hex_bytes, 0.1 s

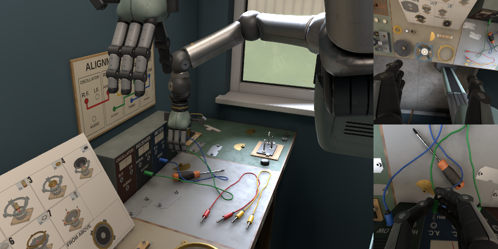R -23 523 1102, 0 100 0, -29 0 -96, 8, tips 0 -13 144, 23 6 145, 0 12 147, -23 9 146. L -64 128 556, 0 100 0, 36 0 93, 126, tips 0 76 145, 23 -74 147, 0 -74 147, -23 -74 147. Base. Camera 622, 0 37 93, 100 0 0

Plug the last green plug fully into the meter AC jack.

7DB7FA802800800800FF7800800800800800800800800800800800800800800800800800800000800800800800800800800800800800800800800800800
